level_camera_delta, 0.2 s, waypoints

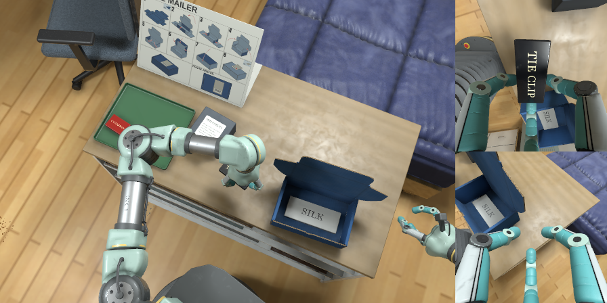R 504 1129 202, -36 69 63, 92 36 14, 40, tips 0 -28 147, 24 14 147, -24 14 147. L 42 1172 333, 0 100 0, 12 0 99, 48, tips 0 33 146, 28 -16 146, -28 -15 146. Base. Camera 2052, 0 94 34, 100 0 0

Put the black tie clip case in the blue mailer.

R500500500500500500499t500500500i500500500m500500500 L566500474500493500486t500492498i490509496m509507497 B500500500
